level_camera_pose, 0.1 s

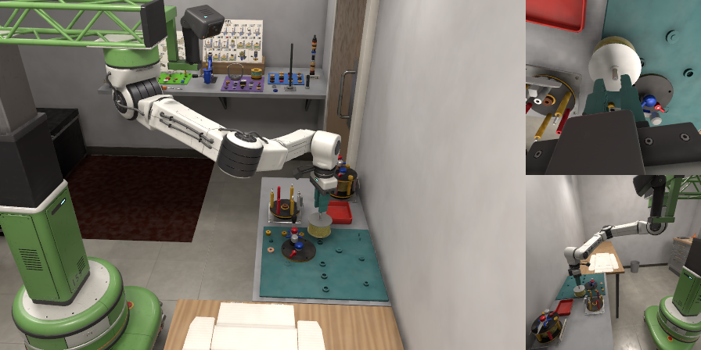R 199 777 1109, 0 100 0, 35 0 -94, 20. Base. Camera 897, 1 51 86, 100 -1 0
R550694527500600500535500406020 B500500500

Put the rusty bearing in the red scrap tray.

R545686532500600500535500406032
